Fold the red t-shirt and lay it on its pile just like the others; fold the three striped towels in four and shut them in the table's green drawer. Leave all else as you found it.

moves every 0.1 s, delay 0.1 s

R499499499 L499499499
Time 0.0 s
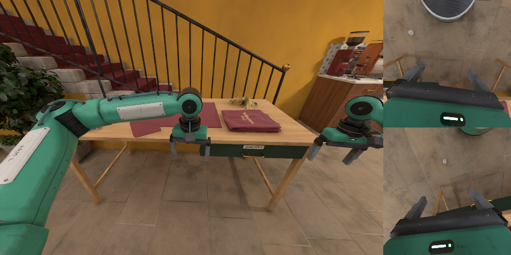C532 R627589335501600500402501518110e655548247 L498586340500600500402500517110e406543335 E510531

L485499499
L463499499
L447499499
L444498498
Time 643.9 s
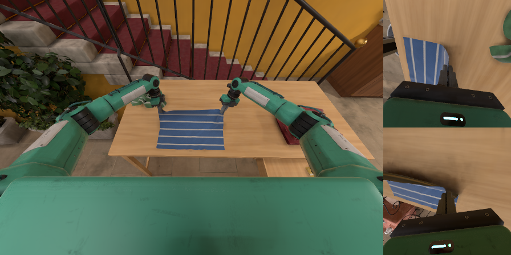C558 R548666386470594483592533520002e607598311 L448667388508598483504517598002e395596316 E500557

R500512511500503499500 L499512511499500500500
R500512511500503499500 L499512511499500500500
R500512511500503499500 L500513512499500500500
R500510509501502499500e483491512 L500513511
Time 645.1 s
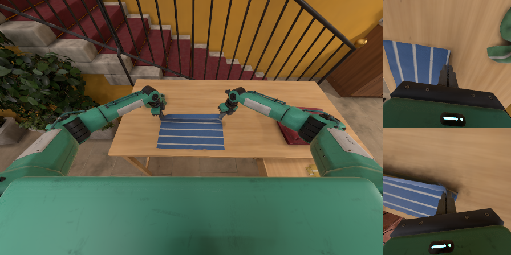C558 R548675382476597505592521532002e614597308 L447676384509599509503491600002e386600309 E500557

R499501478508494499500 L499500479510499500500
R500501479508494499500 L499501480509500500500
R500501479508494499500 L499501481509500500500
R499501479508494499500 L498502480510499500500
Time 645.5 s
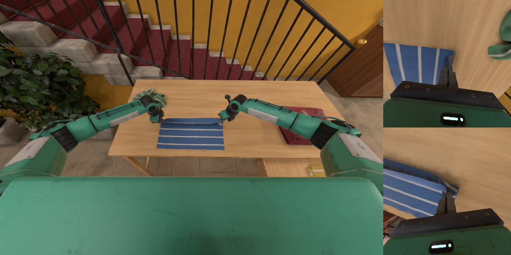C558 R547676373477596515589515542002e622597301 L447676376509597523503476597002e377602301 E500557

R499501479508494499500 L499501480510499499500
R500502478508494499500 L499501481510500499500
R500504478510493498500 L499504481510500500500
R500506479511492497500 L499507480511499500500
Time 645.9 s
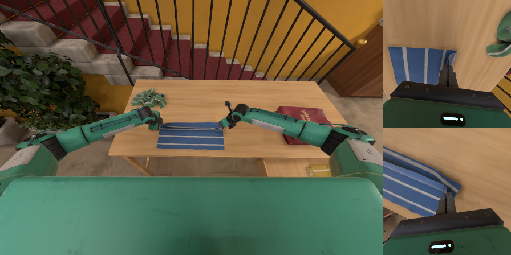C558 R547677364477594525585507552002e628598295 L446677368510592538502462593002e370604293 E500557

R499508479511491497500 L499508481511499499500
R499508479511491497500 L499507481511500499500
R500508479511491497500 L498507481511500500500
R499508479511491496500 L499507481511499500500
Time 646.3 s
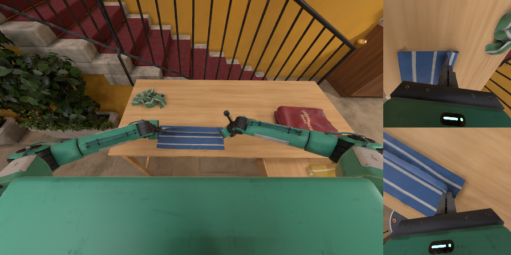C558 R547680355477590538578493563002e633600288 L446681360510585552501448585002e366607283 E500557

R499508482510493497500 L500507484509499500500
R500508487508495497500 L500508488507500500500
R501509490507496497500 L500509491506500499500
R500509490508496497500 L500509491506499499500
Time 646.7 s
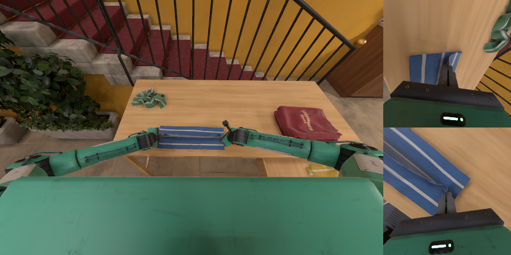C558 R547684349477585548570480568002e635603282 L446685354510578562501438578002e364611276 E500557

R500508489508495497500 L500508490507499500500
R500507489507496498500 L500507490507500500500
R500505493504498498500 L500504494
R500501497
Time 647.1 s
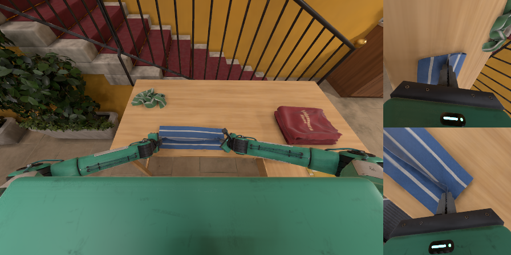C558 R547688345477580555565471570002e635606277 L446689350510572569500431572002e365615270 E500557

R500499500500500500500
hold
L500499499
hold
hold
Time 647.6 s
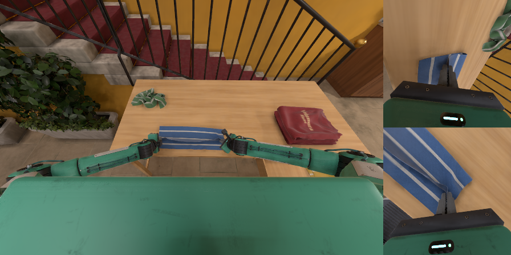C558 R546688345477580555565470570002e635606276 L446689350511572569500431572002e365616269 E500557

R501500499
hold
hold
hold
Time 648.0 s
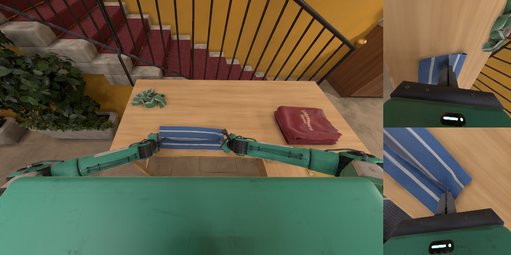C558 R547688345477580555565470570002e636606276 L446689350511572569500431572002e365616269 E500557

hold
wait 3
R500501499503497498500 L500502498502499500500
R499502499506494496500 L500504497
R499503498507493495500 L500505496503500500500
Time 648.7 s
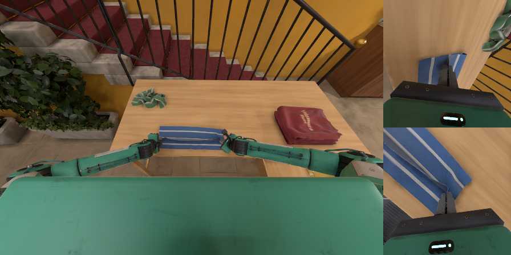C558 R547689345477579556564468570002e636607276 L446689350510571570499430572002e365616269 E500557

R499503498506494495511 L499504497503500500511
R500501500504496497500 L499500499
R502498502501499499513 L500496502500500500515e500496506
R504496503 L500495504
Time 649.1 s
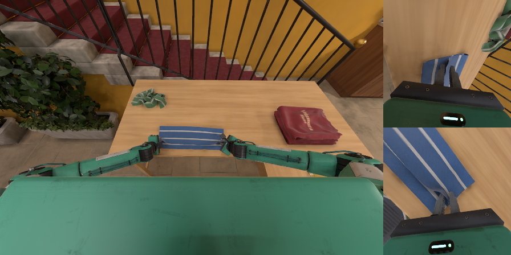C558 R547690345477576561555458572024e635608276 L446690349510569572499428570024e365617268 E500557

R504497503 L500495505
R502498501 L500496502
R501497498 L500496499
R502492492 L498493493
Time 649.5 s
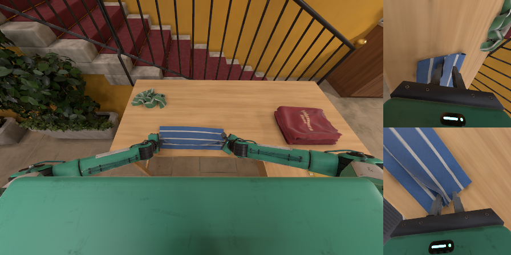C558 R548689346477576561555459572026e636607275 L446689351510569571499428570026e365616269 E500557

R503488486501500500503 L498489488500500500503
R504485483 L498486485
R504485483 L498486485
R504485483 L498487486
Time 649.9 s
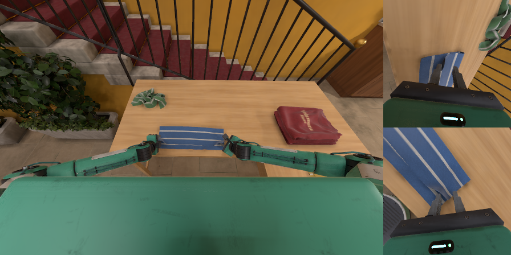C558 R549685341477576561555458572029e639605273 L445685347510569571499428570029e363614267 E500557

R502486486499501500503 L500487487500499499503
R496488498495505501500 L504488491497495497500
R489490509491509502500 L510491494494491495503
R485491515489512502500 L513492496493488494500
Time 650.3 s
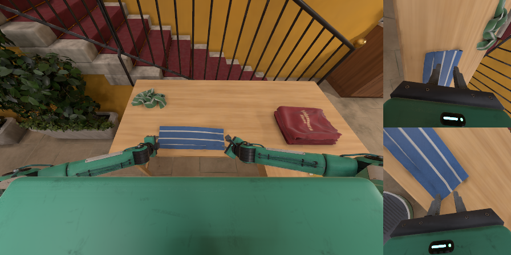C558 R550679337479577560558461571032e641602272 L445680342509570570495430571032e360613266 E500557

R485491516488512501504 L513492496493487493500
R485491514488512501500 L512491495493488493500
R485490513489512502500 L513491494493488493504
R485490513489512502500 L513491495493488493500
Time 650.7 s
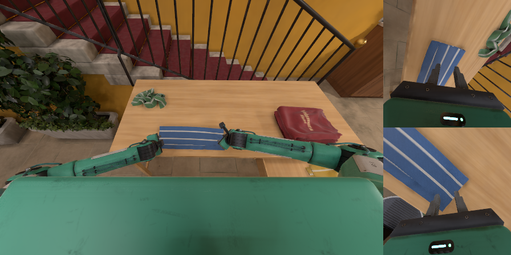C558 R543675344486587548571475566036e634604282 L451676340505577564475439575035e365617267 E500557

R484490514489512502504 L513491495493488493500
R484490514489512502500 L513491495493488493500
R485490514489512502500 L513491495493488493504
R485490513489512502500 L513491495493488494500
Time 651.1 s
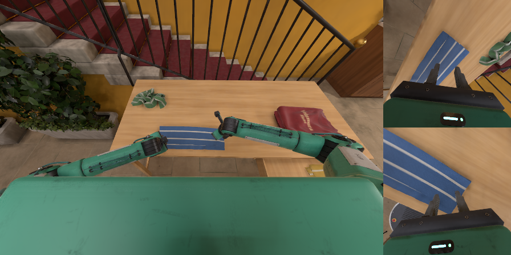C558 R537672350491593535583488555040e625606292 L457673338502583556455451575039e371622270 E500557

R484490513489512502505 L513491495493488494500e515509509
R484489513489512502500 L514491495494488493500
R485490512490511501500 L513492496494488494500
R491494507494506501500 L507495496496493496500
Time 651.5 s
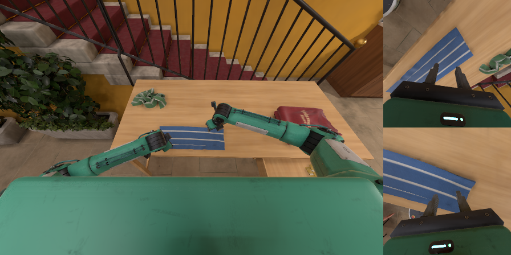C558 R530668356493598519592499540045e615606301 L463669336501588547437464569043e377626272 E500557

R497498501 L502497498499498499503
R500499499500501500500 L500499498500500500500
L501499499
hold
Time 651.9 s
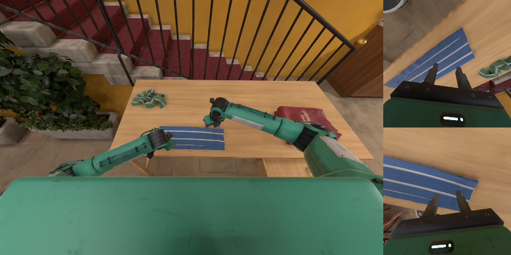C558 R527666358493599514594502534045e612606303 L465668335502590544432469566046e380628273 E500557

hold
hold
hold
hold
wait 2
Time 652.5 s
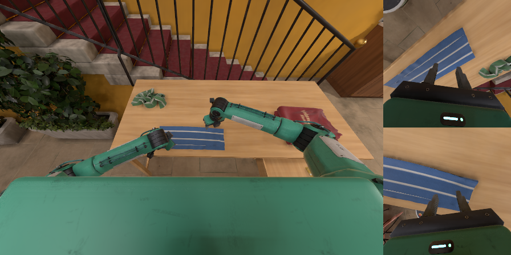C558 R527666358493599514594501534045e612606303 L465668336502590544432469566046e380628273 E500557

hold
L501500499
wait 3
R499499503498502499500 L502503502497494498507
R499500507496505499504 L505507506495488496515
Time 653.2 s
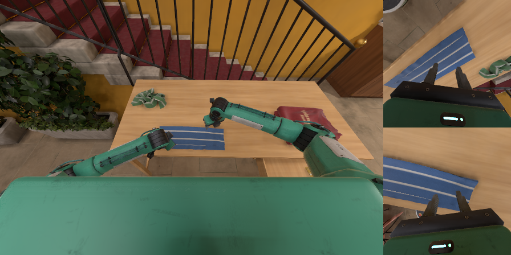C558 R527666358493599514594501534045e612606303 L465668336502590544432469566046e380628273 E500557

R498500509495507499500 L507508508494486495500
R498500508495507498500 L507508507493486496508
R497500508495507498500 L507508507494486496500
R497500507495507498504 L507508507494485495508
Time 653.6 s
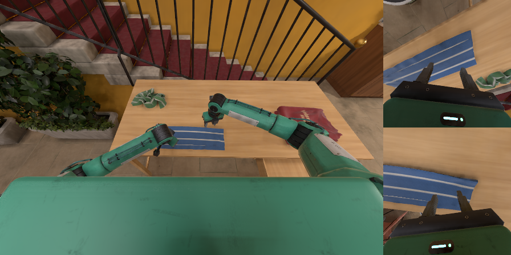C558 R526667362497600507597501524049e605606308 L468672339499594534417481552069e389634274 E500557

R498500508495507499500 L507508506494485495500
R498500508495507499500 L507507507494486495508
R498500508495507498500 L507507507494486496500
R497500508495506498503 L507509507494486496505
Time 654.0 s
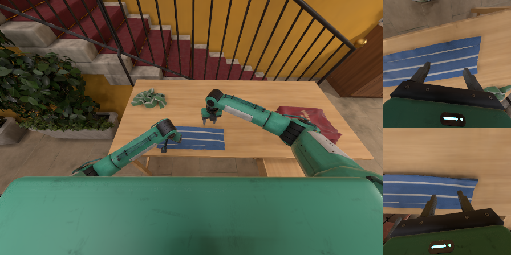C558 R526667366499600500599501515053e601606310 L470676342500596526407490535085e395636275 E500557

R497501506495506499500 L506512507495488497500
R498502505496506499500 L504516505495490498505
R499502504496506499500 L504518505495491498500
R498502504496506499504 L504518505496492498505
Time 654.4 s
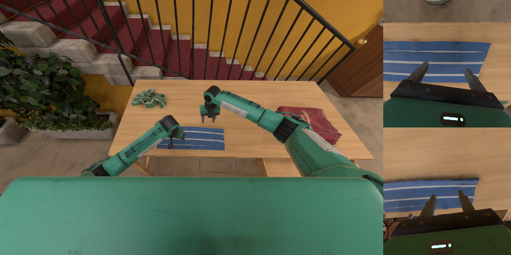C558 R525668369500600492600500505056e596606313 L473682345500598518402497518095e403639275 E500557

R498503505496506499500 L504517505496491499500
R498503504496506500500 L504516505496492499500
R499501502 L502513503498495499500
R500499500499501500500 L501509500
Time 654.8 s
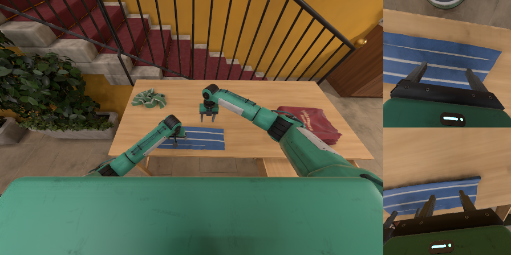C558 R524670371500599485600499496060e591607315 L475690348500599511400500505100e409641276 E500557

L500506498
L499506498
L499507499
L500507500e500499504
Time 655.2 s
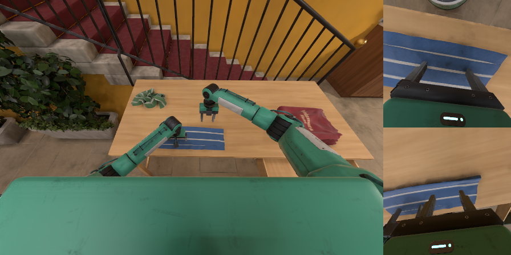C558 R524670371500599484600499495060e590607315 L475694348501599511400500504100e410642275 E500557

L501503498
L500500496
L500499494
L500499494
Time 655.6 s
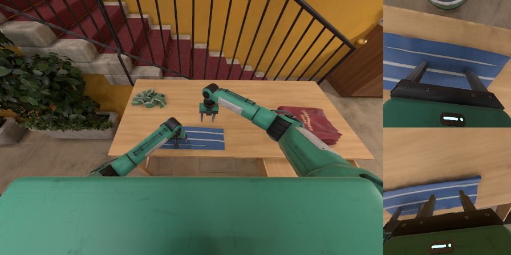C558 R524670371500599484600499495060e590606315 L475695347500599511400500504100e409642275 E500557

L500499495
L500499495
L500499495
L500499495
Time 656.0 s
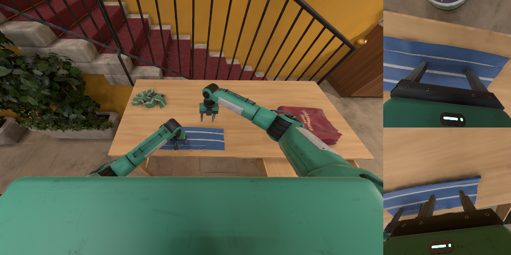C558 R524670371500599484600499495060e590606315 L475695345501599511400500504100e409642274 E500557

L500494496
L500488498
L500485499
L499486499
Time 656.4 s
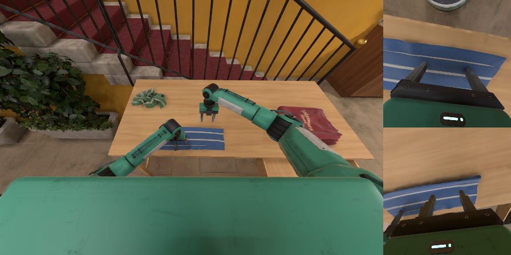C558 R524670371500599484600499495060e590606315 L475692344501599511400500504100e408642273 E500557

L500491499
L500496499
hold
hold
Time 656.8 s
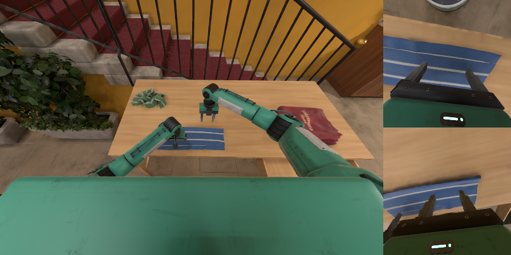C558 R524670371500599484600499495060e590607315 L475689344501599511400500504100e408642274 E500557

R487505498501500500500 L510496497501500500490
R475512496 L521493494503500500480
R470514494501500500500 L525492493504500500500
R471513495502500500500 L524493493503500500490
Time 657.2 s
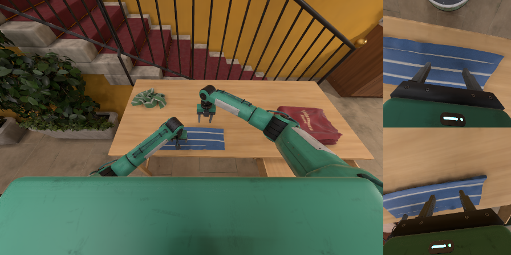C558 R518672371500599485600499495060e586608315 L479688343501599513400500504080e410642274 E500557

R471513495 L524492493503500500500
R471513495501499500500 L524492493504501500490
R471513495502499500500 L525492493504501500500
R473512495 L523493493503500500500
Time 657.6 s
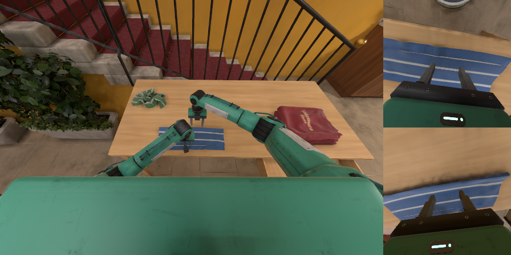C558 R505679369500599486600499496060e575611316 L490685340501598518400500504060e417644274 E500557

R484507496 L514495495502500500500
hold
L501499499
R500499499
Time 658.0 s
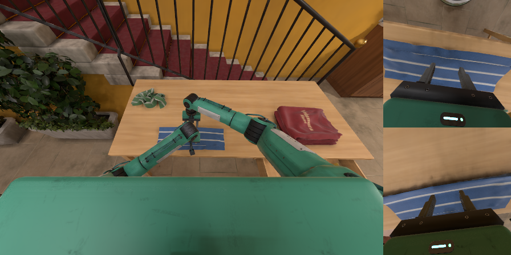C558 R498682368500599488600499496060e569612316 L496683339501598521400500504060e421645274 E500557

R500501499 L500501499
R499509498 L498509499
R498517497 L497517498500500500503
R497521497 L497521497
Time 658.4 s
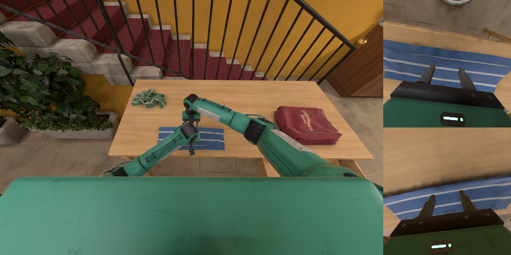C558 R497685368500599488600500496060e567614315 L496686339501598521400500504060e421645273 E500557

R498520498 L498520497e497500497
R499514498 L499514498
R500508499 L499509499
R501506499 L500506499
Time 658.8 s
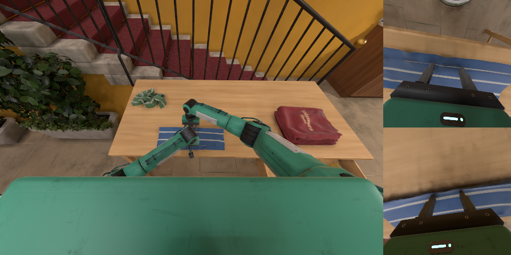C558 R497693367500599488600500496060e565615314 L495693338501598521400500504063e420645272 E500557

R500506499 L500505499
L500503500
R501506498500500500503 L500501500
L500500500500500500497
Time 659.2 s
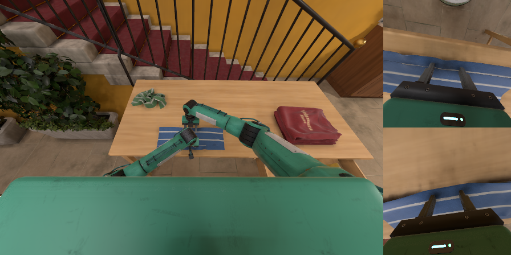C558 R496694368499599488600500496060e564616314 L495696338500598521400500505063e420646272 E500557

L500500500500500500496
hold
L500500500500500499503
hold
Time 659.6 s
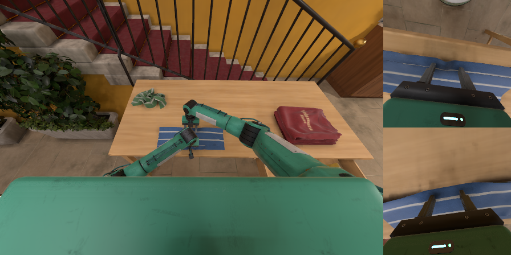C558 R496694368499599488600500496062e564616314 L495696338500598521400499505059e420646272 E500557

L500500500500500500500
hold
hold
R501505498 L500501500
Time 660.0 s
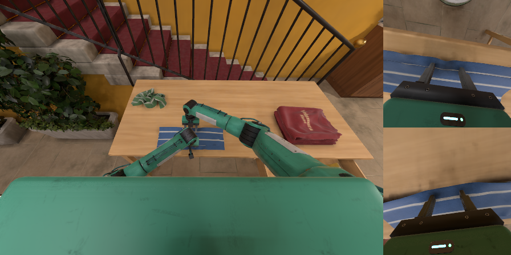C558 R496694368499599488600500496062e564616314 L495696339501598521400500505062e420646272 E500557

R501504498500501499492 L500502500500500500492
hold
hold
hold
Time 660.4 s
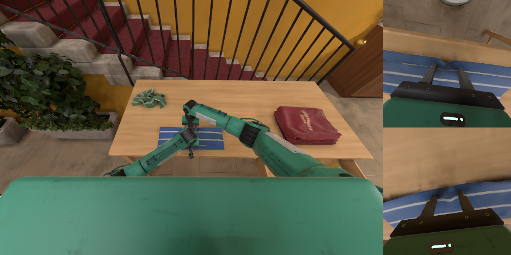C558 R496694368499599489600500496055e564616314 L495696339500598521400499504054e420646272 E500557

R502504499499500500492 L500502499500500500492
hold
R502504499500500499492 L500502499500500499492
hold
